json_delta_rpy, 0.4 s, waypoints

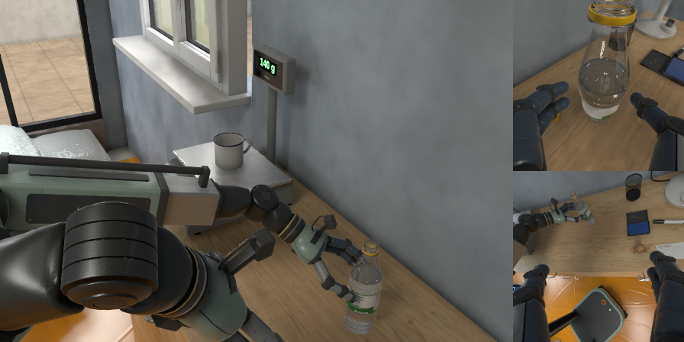R 545 37 386, 24 61 -76, 72 -63 -28, 126, tips 0 -75 146, 12 74 147, -12 74 147. L 648 435 116, 84 -9 -53, -11 -99 0, 79, tips 0 50 145, 12 -46 146, -12 -46 146. Camera 651 -339 788, -23 84 -49, 96 27 1

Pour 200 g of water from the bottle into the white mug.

{"right": {"position": {"x": -0.2, "y": -0.1, "z": 0.4}}, "left": {"position": {"x": 16.5, "y": -2.5, "z": -9.9}, "rotation": {"roll": 0.1, "pitch": 0.1, "yaw": -0.1}, "grip": 0.53, "thumb": {"thumb_x": 0.0, "thumb_y": -5.4, "thumb_z": 0.0}, "index": {"index_x": 0.0, "index_y": 7.8, "index_z": 0.0}, "middle": {"middle_x": 0.0, "middle_y": 7.8, "middle_z": 0.0}}}
